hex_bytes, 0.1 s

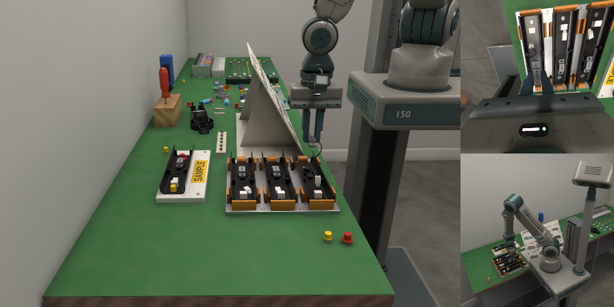R 183 318 812, 0 100 0, -100 0 1, 15. Base. Camera 446, -1 40 91, 100 1 0

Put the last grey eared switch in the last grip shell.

7DB7F488D800800800FFF800800800
